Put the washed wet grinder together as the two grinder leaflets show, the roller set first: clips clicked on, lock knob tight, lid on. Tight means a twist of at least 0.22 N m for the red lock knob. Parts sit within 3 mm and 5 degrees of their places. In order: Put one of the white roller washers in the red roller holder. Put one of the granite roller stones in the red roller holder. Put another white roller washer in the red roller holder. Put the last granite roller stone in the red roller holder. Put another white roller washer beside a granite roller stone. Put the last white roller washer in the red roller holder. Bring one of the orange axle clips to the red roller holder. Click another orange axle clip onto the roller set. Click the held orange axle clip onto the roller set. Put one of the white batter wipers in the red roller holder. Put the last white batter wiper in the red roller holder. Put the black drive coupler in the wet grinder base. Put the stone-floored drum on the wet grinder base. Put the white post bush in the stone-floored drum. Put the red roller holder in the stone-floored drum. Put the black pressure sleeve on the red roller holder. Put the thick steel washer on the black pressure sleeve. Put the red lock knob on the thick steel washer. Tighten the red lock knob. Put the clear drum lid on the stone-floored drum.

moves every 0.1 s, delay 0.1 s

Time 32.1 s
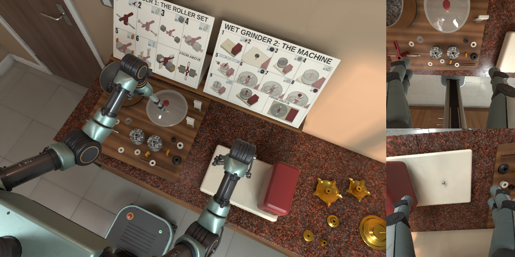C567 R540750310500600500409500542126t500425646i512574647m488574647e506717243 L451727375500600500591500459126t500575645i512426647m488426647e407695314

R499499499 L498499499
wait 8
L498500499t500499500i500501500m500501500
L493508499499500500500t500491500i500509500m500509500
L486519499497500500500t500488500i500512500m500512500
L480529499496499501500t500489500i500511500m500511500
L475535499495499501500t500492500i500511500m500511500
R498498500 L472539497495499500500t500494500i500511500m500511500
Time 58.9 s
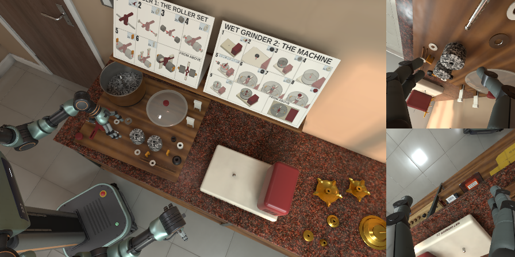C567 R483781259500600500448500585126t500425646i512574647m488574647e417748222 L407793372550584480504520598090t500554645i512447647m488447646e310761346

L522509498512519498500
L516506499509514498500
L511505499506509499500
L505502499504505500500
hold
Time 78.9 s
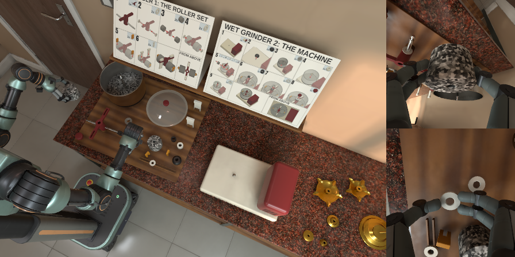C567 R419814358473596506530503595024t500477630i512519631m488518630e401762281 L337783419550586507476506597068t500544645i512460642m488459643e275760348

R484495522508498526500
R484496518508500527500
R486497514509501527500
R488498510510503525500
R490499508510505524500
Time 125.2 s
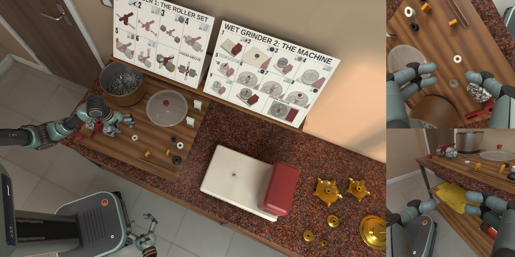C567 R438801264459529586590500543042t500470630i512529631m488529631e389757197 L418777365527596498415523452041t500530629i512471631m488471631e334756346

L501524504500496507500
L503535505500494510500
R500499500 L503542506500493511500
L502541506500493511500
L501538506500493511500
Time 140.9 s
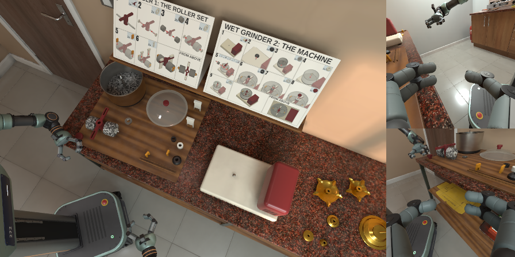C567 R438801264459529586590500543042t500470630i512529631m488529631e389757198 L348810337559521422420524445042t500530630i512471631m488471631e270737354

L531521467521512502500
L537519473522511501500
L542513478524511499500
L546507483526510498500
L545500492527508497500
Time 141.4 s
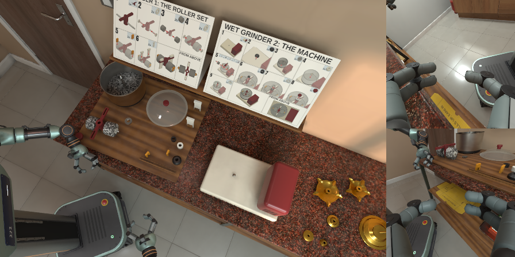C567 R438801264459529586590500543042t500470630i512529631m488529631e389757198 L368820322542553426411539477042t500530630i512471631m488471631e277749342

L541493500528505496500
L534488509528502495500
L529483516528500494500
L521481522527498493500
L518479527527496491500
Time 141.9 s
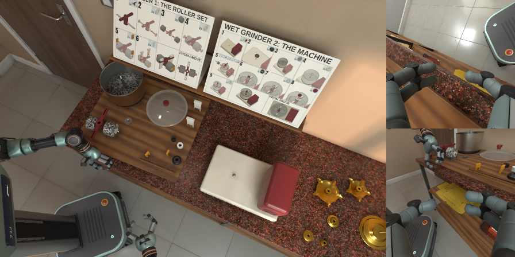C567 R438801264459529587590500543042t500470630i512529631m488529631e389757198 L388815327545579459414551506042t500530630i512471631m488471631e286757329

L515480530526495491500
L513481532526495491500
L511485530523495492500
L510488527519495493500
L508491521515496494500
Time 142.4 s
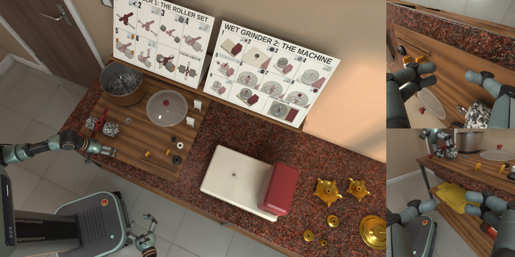C567 R438801264459529587590500543042t500470630i512529631m488529631e389757198 L397805344559581501421557524042t500530630i512471631m488471631e285757322

L505494515511497496500
L502497508506498498500
hold
hold
hold
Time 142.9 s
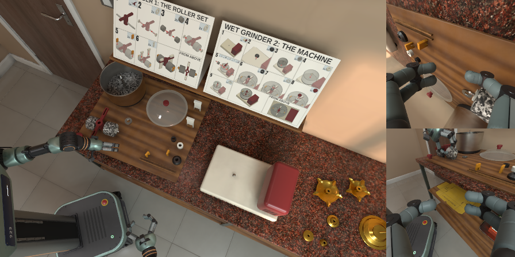C567 R438801264459529587590500543042t500470630i512529631m488529631e389757198 L399803350563577514423557529042t500530630i512471631m488471631e286757319

hold
hold
L499500500
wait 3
Lt500501502i500498502m500498502
Lt500509509i500489510m500489510
Lt500527517i500473516m500473516
Lt500534514i500467513m500467513
Lt500529506i500473506m500473506
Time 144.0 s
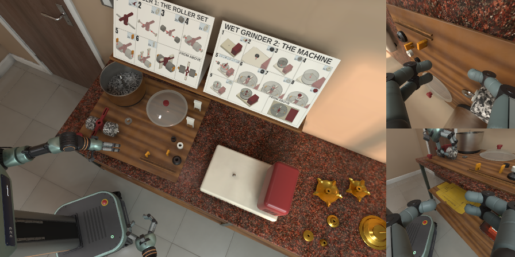C567 R438801264459529587590500543042t500470630i512529631m488529631e389757198 L399803350563577514423557529067t500542640i512458641m488458642e286757319

Lt500519499
Lt500510498i500490499m500490499
hold
hold
hold
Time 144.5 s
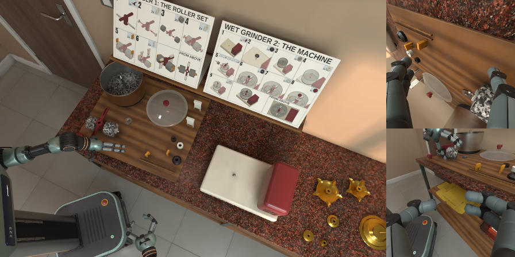C567 R438801264459529587590500543042t500470630i512529631m488529631e389757198 L399803350563577514423557529126t500574646i512427647m488427647e286757319

L506499500502505500500t500489500i500509500m500509500
L513499500505511501500t500487500i500513500m500512500
L520499500508516502500t500489500i500512500m500511500
L525498499510520503500t500492500i500511500m500510500
L528498499511522503500t500494500i500512500m500511500
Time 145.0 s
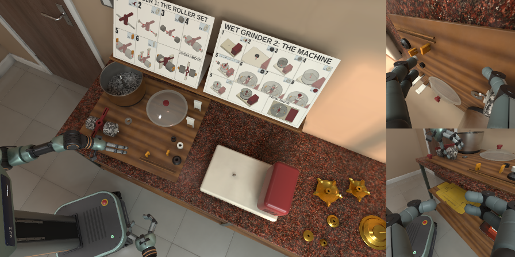C567 R438801264459529587590500543042t500470630i512529631m488529631e389757198 L404803350563577511428554544108t500562646i512438647m488437647e291759320

L530498499512524502500t500495500i500512500m500510500
L530498499512524502500t500495500i500511500m500510500
L530497500512524502500t500494500i500512500m500510500
L529497500512525502500t500492500i500512500m500511500
L529497499512525502500t500491500i500512500m500511500
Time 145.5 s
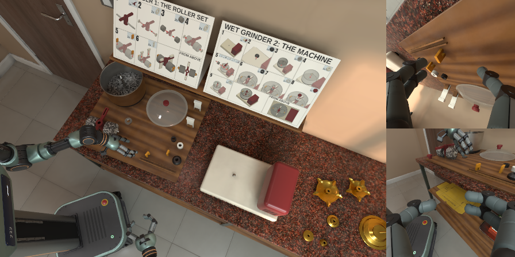C567 R438801264459529587590500543042t500470630i512529631m488529631e389757198 L421803350562579500454536581083t500554646i512455647m488453647e310763324

L529496499512525502500t500491500i500512500m500511500
L529496499512525501500t500492500i500511500m500512500
L528497500512524501500t500492500i500505500m500511500
L528496500512524501500t500489500i500504500m500506500
L527495500512524500500t500488500m500504500
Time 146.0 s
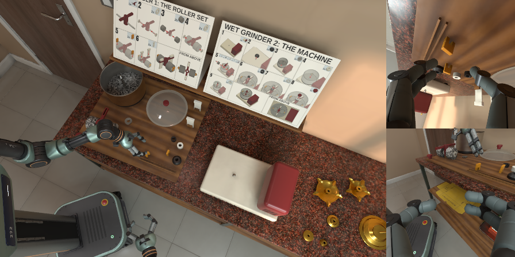C567 R438801264459529587590500543042t500470630i512529631m488529631e389757197 L438802349556582490497514599053t500541646i512471647m488470647e330762328

L527495500512525500500t500499499i500503499m500503499
L526495499512525500500t500497499i500505499m500505499
L525495499512524499500i500501500m500501500
L521496499510521499500t500493499i500502499m500502499
L518495500508518499500t500491499i500504499m500504499
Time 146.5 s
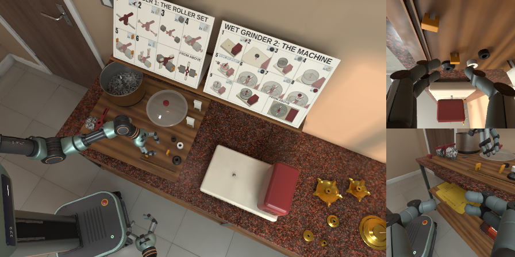C567 R438801264459529587590500543042t500470630i512529631m488529631e389757197 L453800349550585484542493591039t500532645i512476646m488475647e349755331

L513496500506514499500t500498500i500498500m500498500
L509497499504509499500t500501501i500497501
L504498499502504500500t500502501
L501498500501501500500
hold
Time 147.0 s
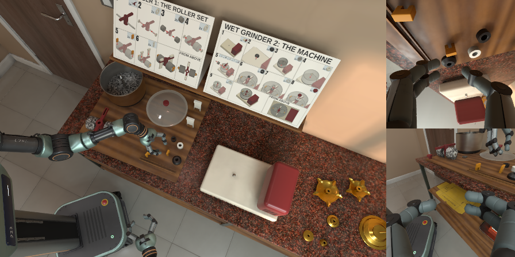C567 R438801264459529587590500543042t500470630i512529631m488529631e389757197 L460799349547586481561484578036t500528645i512474646m488474646e357751332

hold
hold
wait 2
L501507501500502500500
L504515502500503500500
L506519502500502500500
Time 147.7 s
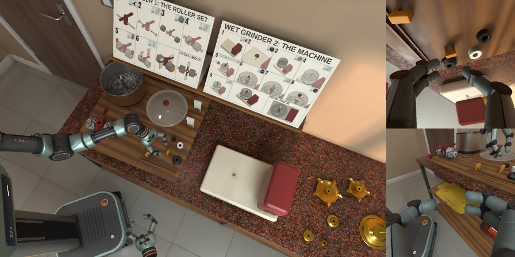C567 R438801264459529587590500543042t500470630i512529631m488529631e389757197 L460801349546587481563484576037t500528645i512474646m488474646e358750333

L506520501501502500500
L505520498
L505518497
L503515498
L501512500
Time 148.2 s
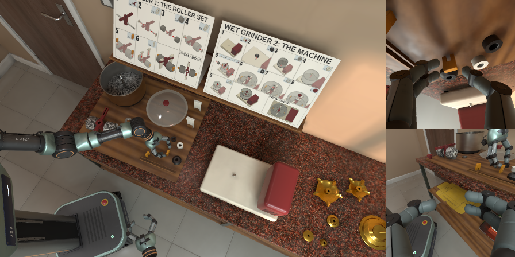C567 R438801264459529587590500543042t500470630i512529631m488529631e389757197 L464812349546587480564483575037t500528645i512474646m488474646e363746334

L499506500
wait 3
L499499500
hold
L499499500t500495500i500505500m500505500
hold
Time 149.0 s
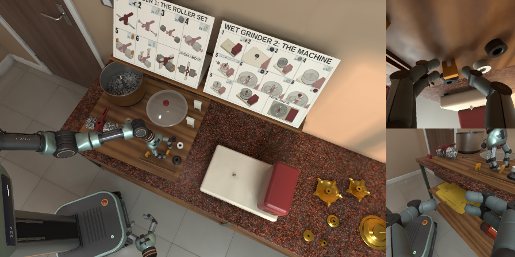C567 R438801264459529587590500543042t500470630i512529631m488529631e389757197 L464815349546587480564483575037t500528645i512474646m488474646e364745334

Lt500495500i500505500
Lt500495500i500505500m500505500
Lt500495500i500505500
Lt500495500i500505500m500505500
Lt500501500i500505500m500499500
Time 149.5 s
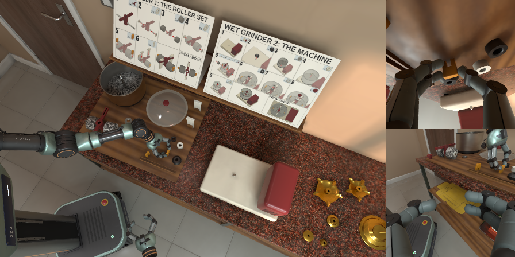C567 R438801264459529587590500543042t500470630i512529631m488529631e389757197 L464815349546587480564483575022t500520646i512481647m488480647e364745334

Lt500501500i500505500
Li500505500
Li500505500
Li500505500
Li500505500
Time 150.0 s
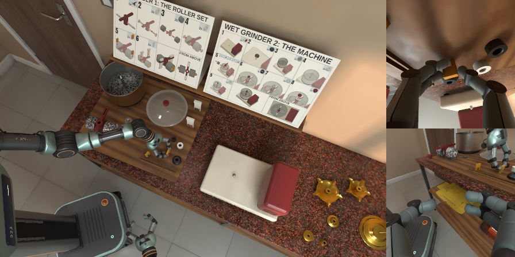C567 R438801264459529587590500543042t500470630i512529631m488529631e389757197 L464815349546587480564483575019t500520646i512489647m488479647e364745334

Li500505500
Lt500495499i500502499m500503499
Lt500487495i500507496m500510497
Lt500480492i500512494m500516495
Lt500481491i500513494m500518494
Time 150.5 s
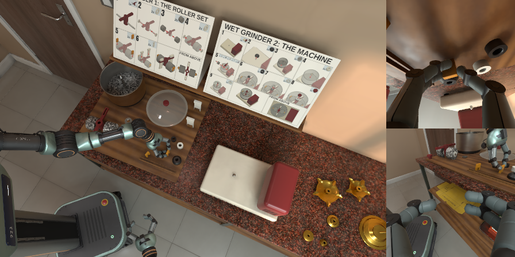C567 R438801264459529587590500543042t500470630i512529631m488529631e389757197 L464815349546587480564483575013t500517645i512495645m488480646e364745334

Lt500483493m500520493
Lm500522492
hold
hold
hold
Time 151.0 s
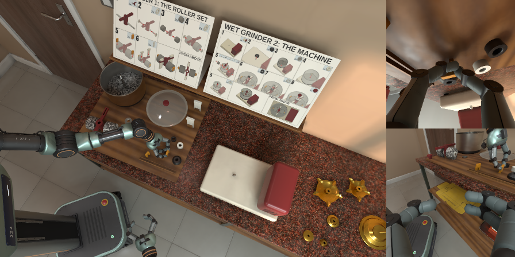C567 R438801264459529587590500543042t500470630i512529631m488529631e389757197 L464815349546587480564483575005t500514644i512505641m488478647e364745334

Rt500495506i500504505m500504505
Rt500483514i500519514m500519514
Rt500469516i500534515m500534515
Rt500464509i500537509m500537509
Rt500476502 Lm500523491
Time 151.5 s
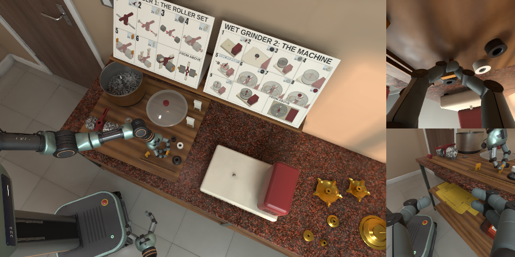C567 R438801264459529587590500543079t500452644i512549645m488549645e389757197 L464815349546587480564483575005t500514644i512505641m488478647e364745334

Rt500488499
Rt500494499i500503500m500503500
Ri500501500m500501500
hold
hold
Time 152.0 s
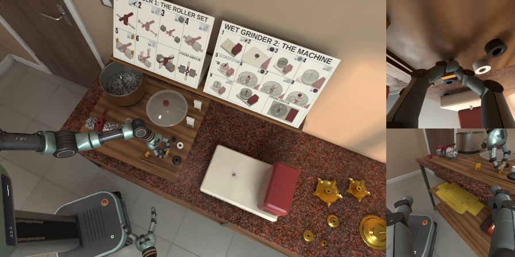C567 R438801264459529587590500543126t500425646i512574647m488574647e389757197 L464815349546587480564483575005t500514644i512505641m488478647e364745334

hold
R505499497495499497500t500504500i500496500m500496500 L497488500
R512500494489497494500t500512500i500488500m500488500 L493475501499499501500
R517499491485496492500t500512500 L485466499498497505500
R520499489482496491500t500510499i500490499m500490499 L478461495498494510500
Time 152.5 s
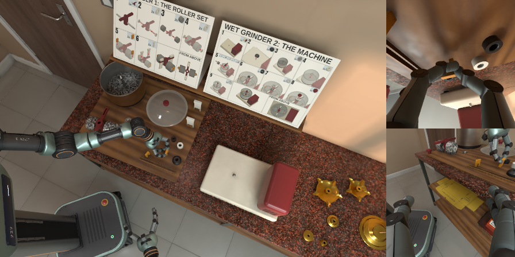C567 R441801262459537583589500545121t500430646i512568647m488568647e390756197 L463810349545587480564484575005t500514644i512505641m488478647e362747334

R522500488479495489500t500507499i500490499m500490499 L474459492497491514500
R524500486477495488500t500506500i500489500m500489500 L472457491497490515500
R525498486477495487500t500506500i500488500m500488500 L473461491498491514500
R524497486476495486500t500506500i500488500m500488500 L476466492498492513500
R523498486476496487500t500507500i500488500m500488500 L482475494498494510500
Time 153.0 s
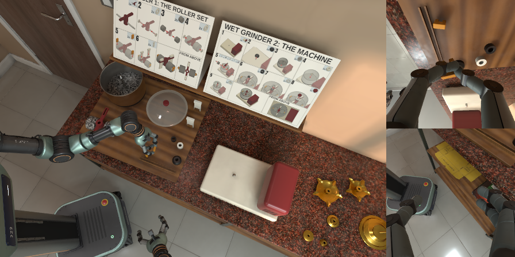C567 R454802255464573558585500553090t500444646i512550647m488551647e398753201 L449789345527594482553501585005t500514644i512505641m488478647e360750330

R523497486477496487500t500508500i500488500m500488500 L487482496499496506500t500485494m500524490
R522496485477496487500t500509500i500488500m500488500 L493490498499498503500
R521496484476496486500t500509500i500488500m500488500 L497496499
R520496484476496486500t500509500i500495500m500495500 L499499500500501501500
R519495485478496487500t500511500i500495500m500495500
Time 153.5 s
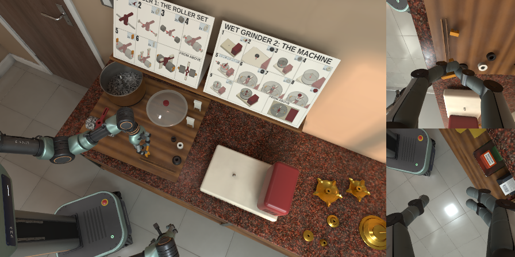C567 R468802246483597517581504558060t500456646i512532647m488533647e401750212 L443781343519596481547508588005t500514645i512506641m488479647e361749329

R516495487481497489500t500512500i500496500m500496500 L499499499500500500500
R513495488483497491500t500504500i500499500m500499500
R509496491487497493500t500503499i500495499m500495499
R506497494491498495500t500504500i500499500m500499500
R503499496495499497500t500503500i500499500m500499500
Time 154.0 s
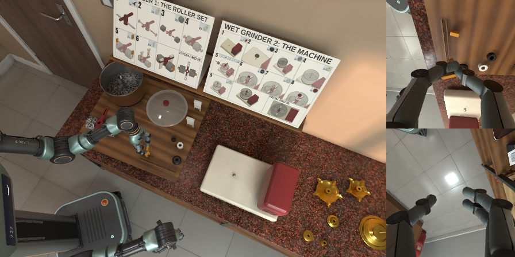C567 R477800239502599483578509561043t500467645i512527647m488527647e401749221 L443781343518597481547508588005t500514645i512506641m488479647e361749329

Rt500506499i500497499m500497499 L499499500
Rt500501500i500499500m500499500
Rt500503500i500498500m500497500
Rt500500501i500502501m500502501 B500500501
B499503507
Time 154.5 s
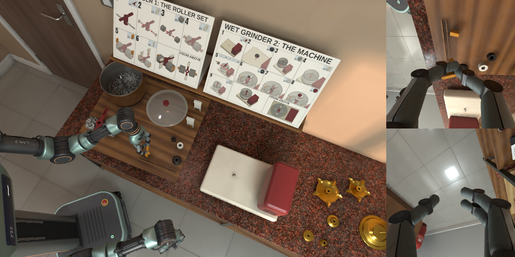C567 R478800237505598479578509562034t500473645i512525646m488524646e400749222 L443781343518597481547508588005t500514645i512506641m488479647e361749329

B497508519
Ri500501500m500501500 B494513532
B492518545
B490523555
B488527564
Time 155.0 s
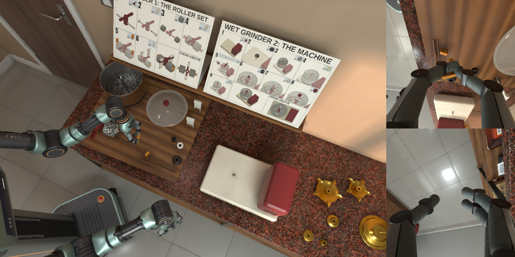C567 R474800260507598480571509570037t500472646i512526647m488526647e399749233 L428781361520597484537508593005t500514645i512506641m488479647e350749336

B487529570
B486529573
B486529573
B486528573
B488526568
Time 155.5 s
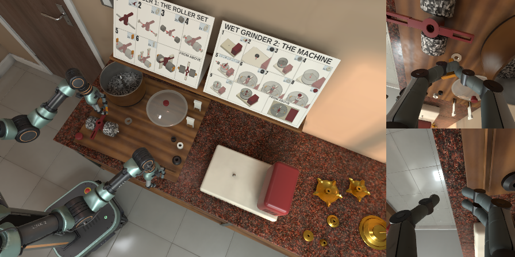C567 R454800313512598482549510586037t500472646i512527647m488527647e389749266 L382781398524597489511508599005t500514645i512506641m488479647e315749352

B489524560
R500499499 B491520550
B493516541
B496511527
B498506514
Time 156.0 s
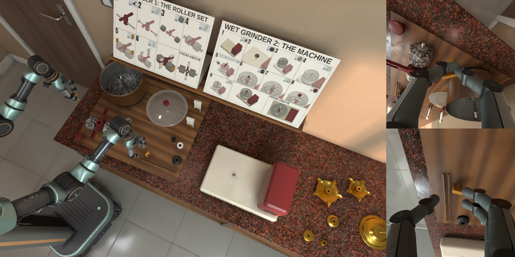C567 R430799347516598485531510595037t500472646i512527647m488527647e376749290 L343781416526596494491508599005t500514645i512506641m488479647e285749358

Lt500485494m500525490
hold
hold
hold
hold
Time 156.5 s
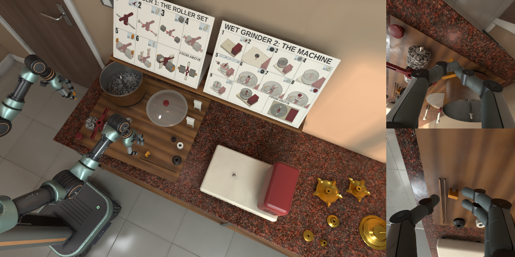C567 R430800348516598485530509595037t500472646i512527647m488527647e374749292 L342781417525597495490508599005t500515645i512506641m488479647e281749358

hold
hold
hold
R505497498498499496500
R510496498496498492500
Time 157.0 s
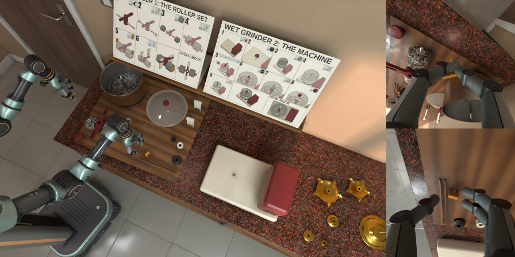C567 R430800348517597485530510595037t500472646i512527647m488527647e374749292 L341781417525597495490508599005t500515645i512506641m488479647e281749358

R511495498496498492500
R509496498497498493500
R505497498
hold
R500498499500500499500
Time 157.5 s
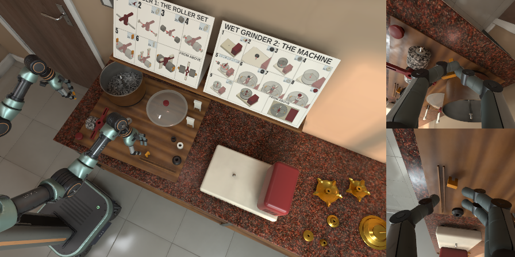C567 R434798348527594481528511595037t500472646i512527647m488527647e373749293 L341781417525597495490508599005t500515645i512506641m488479647e281749358

hold
hold
R501508499500501500500
R502517498500502500500
R503520497500503500500
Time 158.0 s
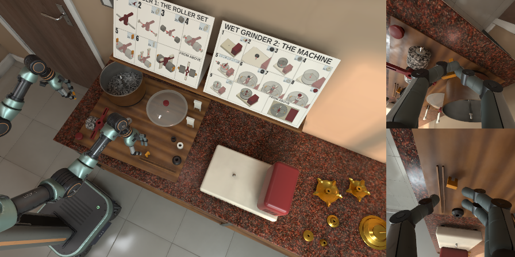C567 R435801347528594480529512595037t500472646i512527647m488527647e373749294 L341781417525597495490508599005t500515645i512506641m488479647e281749358

R504520496
R504520496500501500500
R503520497
R501516498
R500512498501500500500
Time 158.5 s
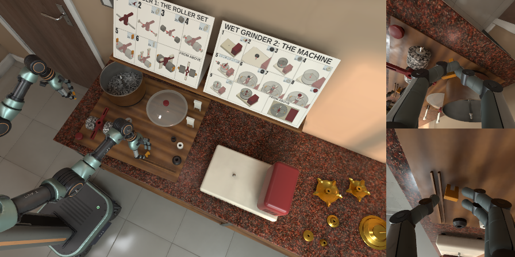C567 R437812346527594479532512594037t500472646i512527647m488527647e375748294 L341781417525597495490508599005t500515645i512506641m488479647e281749358

R499506499
R499502499
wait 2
Rt500505500i500495500m500495500
Rt500506500 Li500503499m500525489
Rt500506500i500495500m500495500
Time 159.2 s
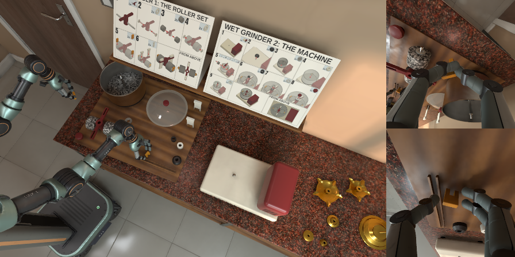C567 R437815346527594480532511594035t500473646i512526647m488526647e375748294 L341781417525597495490508599005t500515645i512506641m488479647e281749358

Rt500506500i500495500m500495500
Rt500506500i500495500m500495500
Rt500506500i500495500m500495500
Rt500500499i500495500m500499500
Rt500500499i500495500
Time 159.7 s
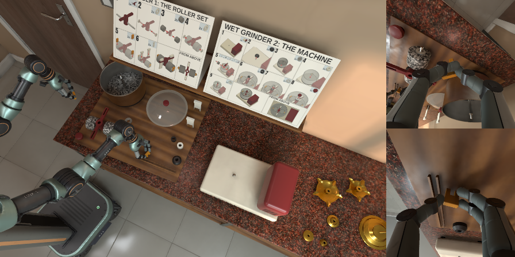C567 R437815346527594480532511594020t500481646i512518647m488520647e375748294 L341781417525597495490508599005t500515645i512507641m488480646e281749358

Ri500494500
Ri500494500
Ri500494500
Ri500494500
Ri500494500
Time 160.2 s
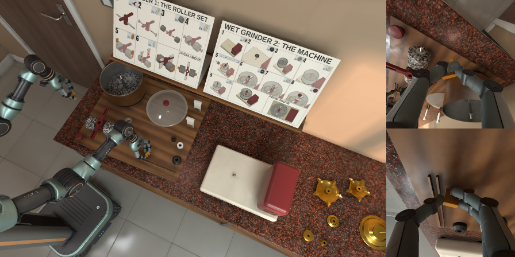C567 R437815346527594480532511594017t500481646i512510647m488520647e375748294 L341781417525597495490508599005t500515645i512507641m488480646e281749358

Rt500508497i500495497m500492497
Rt500516493i500491494m500486495
Rt500521491i500488493m500481493
Ri500491495
Rt500516493m500479492
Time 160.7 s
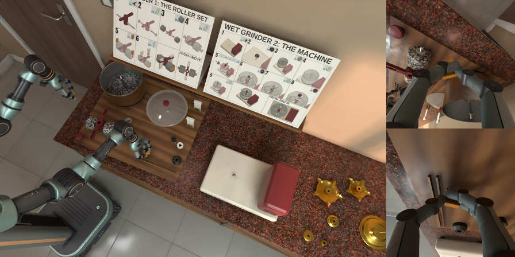C567 R437815346527594480532511594007t500485644i512498642m488521647e375748294 L341781417525597495490508599005t500515645i512507641m488480646e281749358

Ri500497499m500477491
hold
hold
hold
R498488500
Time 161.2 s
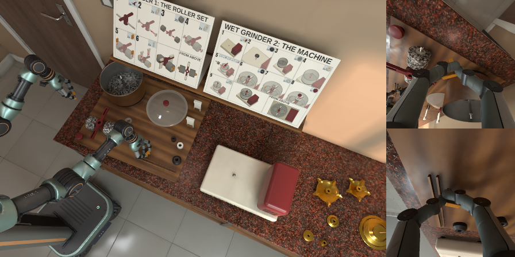C567 R437815346527594480532511594005t500486644i512495641m488521647e375748294 L341781417525597495490508599005t500515645i512507641m488480646e281749358

R496477501500502500500
R492480504502510501500
R489486507505519502500
R488492508506525503500
R488494508506527503500
